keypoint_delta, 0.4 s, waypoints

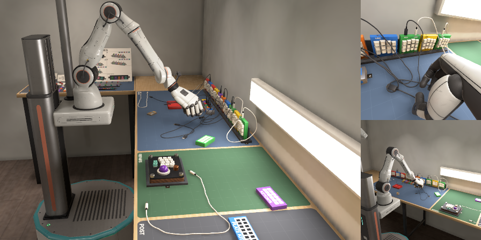R 79 614 1727, 20 94 28, 80 0 -60, 4, tips 24 48 155, 25 85 157, 9 62 106, -14 57 94, -31 55 85. Base. Camera 659, 0 35 94, 100 -1 0

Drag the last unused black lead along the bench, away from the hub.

R510534526502499500507499493t500500500i500500500m500500500r500500499l500500500 B500500500
